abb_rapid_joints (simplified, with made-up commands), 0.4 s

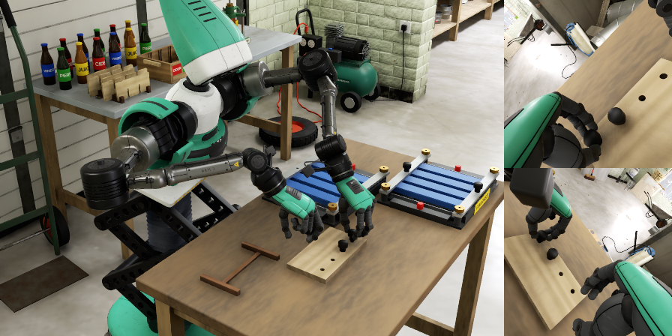R joints 128 80 -106 123 79 -61 31, 518 -262 107, 0 1 -100, 97 26 0, 35, tips 15 22 125, 24 72 125, 7 71 125, -10 40 66, -21 39 60. L joints 125 8 -116 83 79 -48 63, 600 -99 45, 0 0 -100, -92 38 0, 17, tips 15 -31 124, 24 -63 126, 6 -62 125, -9 -40 61, -21 -40 55. Torso joints 146. Base. Camera 995 -1469 940, -40 80 -45, 90 44 0
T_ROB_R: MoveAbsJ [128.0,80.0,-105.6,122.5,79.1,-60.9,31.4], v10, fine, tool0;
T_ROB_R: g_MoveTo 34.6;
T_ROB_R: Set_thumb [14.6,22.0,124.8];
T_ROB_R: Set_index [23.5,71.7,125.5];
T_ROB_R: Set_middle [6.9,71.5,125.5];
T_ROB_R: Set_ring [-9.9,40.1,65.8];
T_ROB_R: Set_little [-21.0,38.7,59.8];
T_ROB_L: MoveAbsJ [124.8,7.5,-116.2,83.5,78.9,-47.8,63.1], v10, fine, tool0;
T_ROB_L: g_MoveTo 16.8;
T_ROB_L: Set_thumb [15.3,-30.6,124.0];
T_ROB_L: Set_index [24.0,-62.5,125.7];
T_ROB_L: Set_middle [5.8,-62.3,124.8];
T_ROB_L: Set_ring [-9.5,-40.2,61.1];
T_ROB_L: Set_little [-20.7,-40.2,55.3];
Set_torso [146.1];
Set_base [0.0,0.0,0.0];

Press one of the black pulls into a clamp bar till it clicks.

T_ROB_R: MoveAbsJ [127.6,77.9,-105.6,121.8,78.5,-60.5,33.0], v30, fine, tool0;
T_ROB_R: g_MoveTo 34.8;
T_ROB_R: Set_thumb [14.8,22.0,124.8];
T_ROB_R: Set_index [23.4,71.9,125.6];
T_ROB_R: Set_middle [6.8,71.4,125.5];
T_ROB_R: Set_ring [-10.0,40.2,65.2];
T_ROB_R: Set_little [-20.7,38.6,59.9];
T_ROB_L: MoveAbsJ [131.0,15.5,-114.8,91.1,82.7,-50.6,60.6], v200, fine, tool0;
T_ROB_L: g_MoveTo 2.0;
T_ROB_L: Set_thumb [17.3,-50.7,116.8];
T_ROB_L: Set_index [22.1,-51.5,122.2];
T_ROB_L: Set_middle [5.5,-54.0,121.0];
T_ROB_L: Set_ring [-9.9,-40.7,57.8];
T_ROB_L: Set_little [-20.8,-40.2,52.9];
Set_torso [145.3];
Set_base [0.1,0.0,0.0];
